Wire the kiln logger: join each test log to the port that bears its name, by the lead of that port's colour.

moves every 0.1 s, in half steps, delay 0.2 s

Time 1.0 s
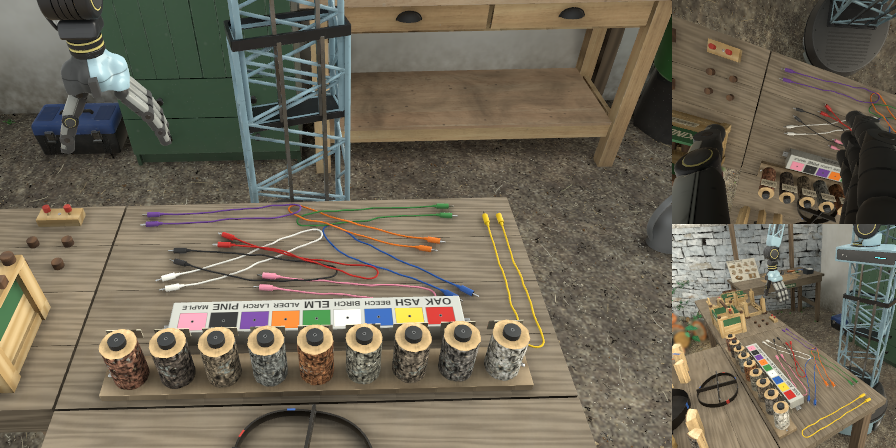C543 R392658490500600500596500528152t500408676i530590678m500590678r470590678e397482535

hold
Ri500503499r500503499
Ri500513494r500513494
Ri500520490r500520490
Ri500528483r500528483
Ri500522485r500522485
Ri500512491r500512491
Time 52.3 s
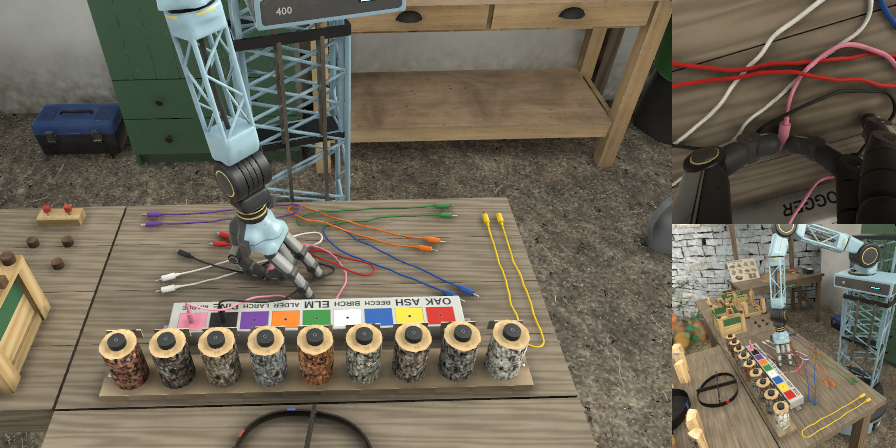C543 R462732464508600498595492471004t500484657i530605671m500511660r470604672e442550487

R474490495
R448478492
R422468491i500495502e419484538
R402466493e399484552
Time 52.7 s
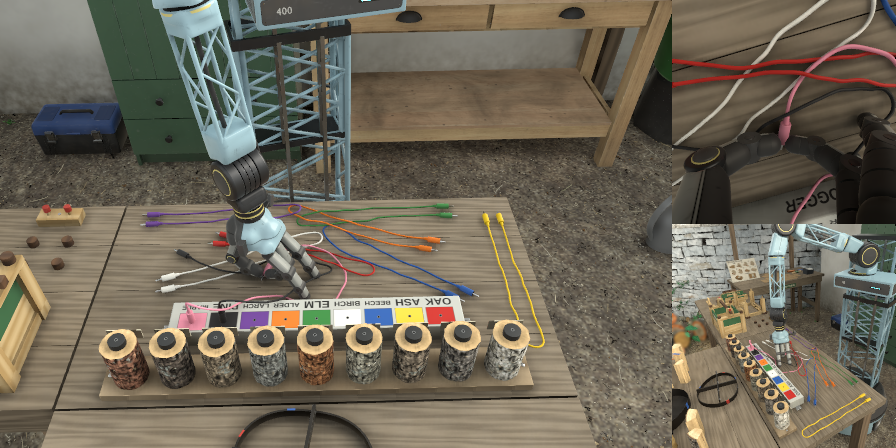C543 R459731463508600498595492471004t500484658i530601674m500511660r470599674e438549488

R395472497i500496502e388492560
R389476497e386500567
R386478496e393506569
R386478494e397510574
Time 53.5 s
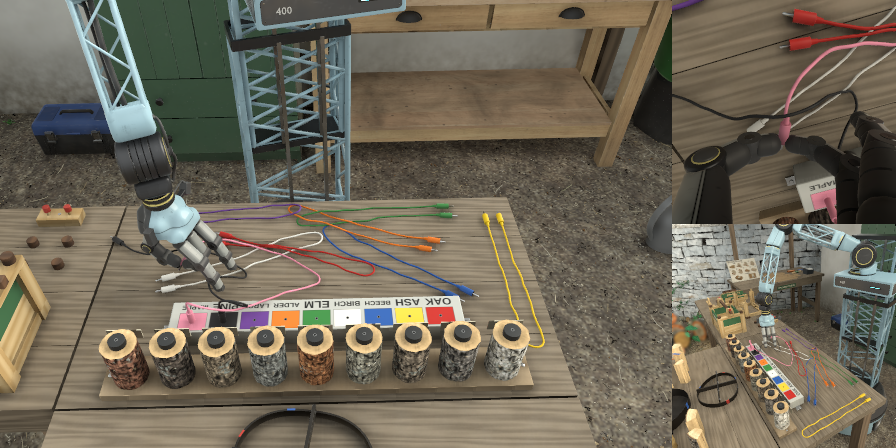C543 R415719460507600498595493471004t500484658i530595676m500511660r470595676e396548514

R431496478499576502500
R439506478499582502500
R450516471501584502500
R457532467500578500500
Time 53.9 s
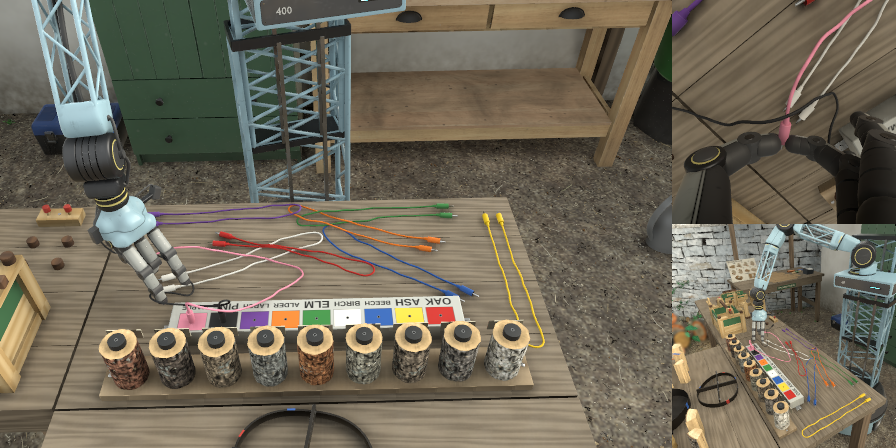C543 R396717456506600496576493435004t500484658i530595676m500511660r470595676e390549519

R465550464498562501500
R473558472499544502500
R485548484501522502500
R494532493
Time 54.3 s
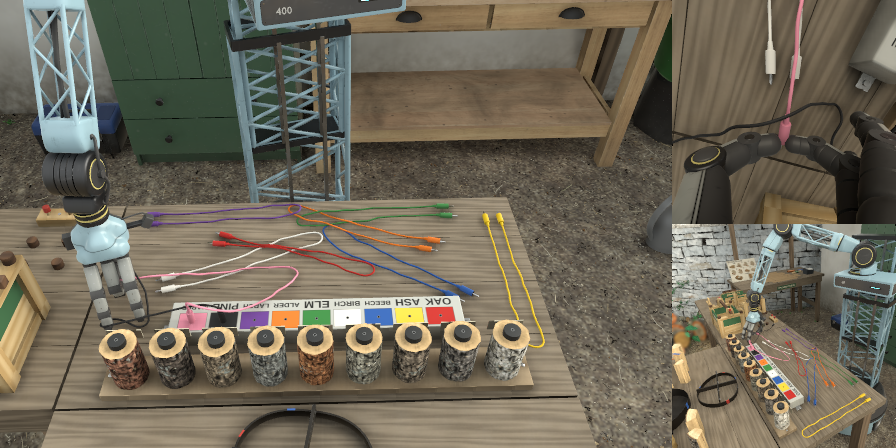C543 R387724449503600494529493405004t500484658i530595676m500511660r470597675e394556512

R498516501
R501508504501502502500
hold
hold
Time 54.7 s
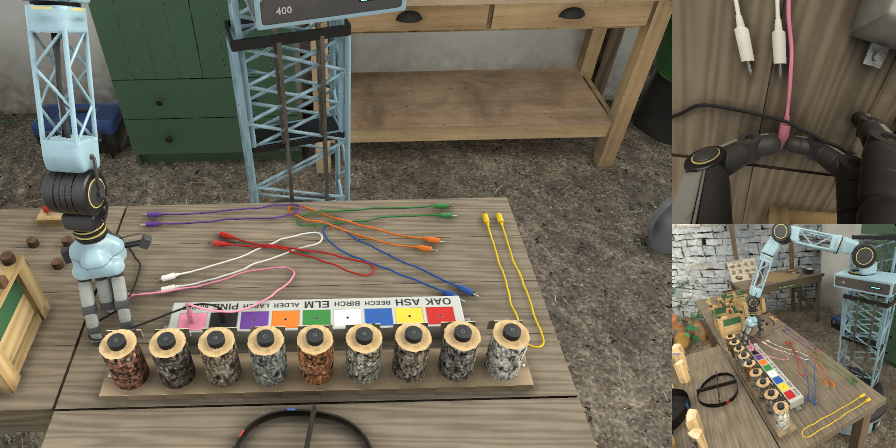C543 R385731447502600492520492402004t500484658i530596676m500511660r470597675e394562509

hold
hold
R493500498
R484498496
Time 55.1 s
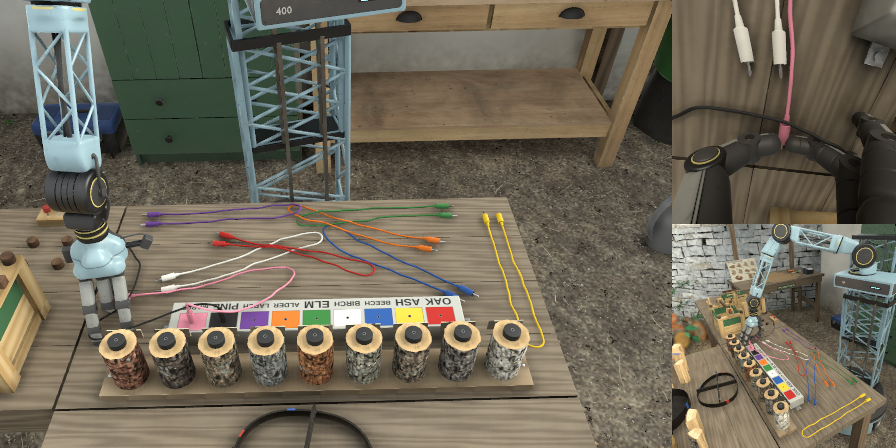C543 R385731447502600491520491402004t500484658i530597676m500511660r470597675e395562509

R478498496
R476502497
R479504498t500514491i500505497m500477484r500505497
R484506501t500501498i500519489m500496495r500512494
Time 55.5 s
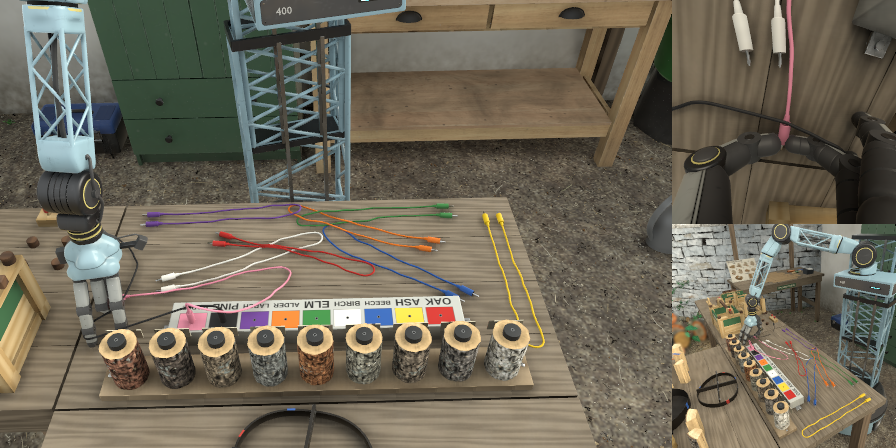C543 R382731446501600492520492402004t500484658i530596676m500511660r470597675e394562510

Rt500491501i500517490m500510499r500522486
R494502500t500489502i500519487m500513500r500521486
Rt500489501i500514489m500514501r500518485
Rt500495500m500507501r500512489
